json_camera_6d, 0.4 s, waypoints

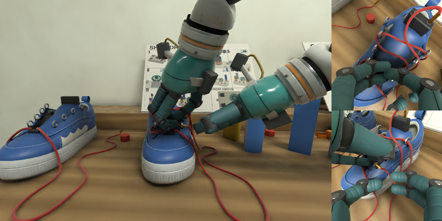R 69 35 288, -69 46 57, 61 -6 79, 12, tips 0 -15 129, 12 14 130, -12 14 130. L 14 23 296, -20 72 67, 81 -26 53, 0, tips 0 4 129, 12 -2 131, -12 -7 130. Base. Head 0 10. Camera 157, 0 -98 -17
{"right": {"position": [0.069, 0.035, 0.288], "rotation": [-0.396, -0.888, 0.235, 0.610, -0.063, 0.790], "gripper": 0.012, "thumb": [0.000, -0.015, 0.129], "index": [0.012, 0.014, 0.130], "middle": [-0.012, 0.014, 0.130]}, "left": {"position": [0.014, 0.023, 0.296], "rotation": [-0.551, -0.647, 0.527, 0.809, -0.260, 0.527], "gripper": 0.000, "thumb": [0.000, 0.004, 0.129], "index": [0.012, -0.002, 0.131], "middle": [-0.012, -0.007, 0.130]}, "base": [0.000, 0.000, 0.000], "head": [0.000, 0.175]}

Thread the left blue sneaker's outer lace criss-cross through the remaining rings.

{"right": {"position": [0.069, 0.035, 0.288], "rotation": [-0.397, -0.887, 0.236, 0.610, -0.063, 0.790], "gripper": 0.012, "thumb": [0.000, -0.015, 0.129], "index": [0.012, 0.015, 0.130], "middle": [-0.012, 0.014, 0.130]}, "left": {"position": [0.002, 0.020, 0.294], "rotation": [-0.550, -0.647, 0.527, 0.809, -0.259, 0.527], "gripper": 0.000, "thumb": [0.000, 0.001, 0.127], "index": [0.012, 0.002, 0.129], "middle": [-0.012, -0.005, 0.129]}, "base": [0.000, 0.000, 0.000], "head": [0.002, 0.175]}
